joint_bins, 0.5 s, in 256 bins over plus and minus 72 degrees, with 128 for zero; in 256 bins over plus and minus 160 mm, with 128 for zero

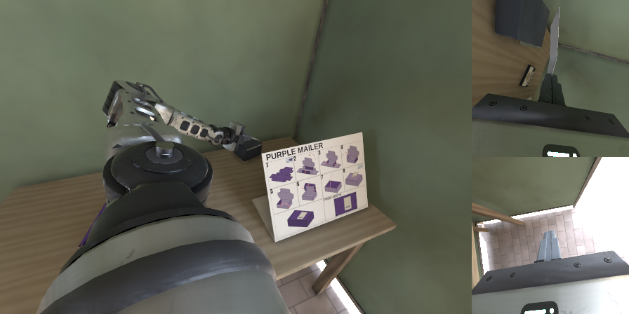R joints 64 62 -73 130 49 -81 67, 434 -220 980, 50 0 -87, 0 -100 0, 0. L joints 75 103 -113 84 -88 -13 -86, 385 693 962, 85 33 -41, 39 13 91, 0. Torso joints 461. Base. Head 68 36. Camera 73 81 1350, 31 75 -59, 92 -38 0

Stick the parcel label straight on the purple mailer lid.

128 128 128 128 128 128 128 0 119 151 121 155 102 110 135 0 129 128 128 128 128 128
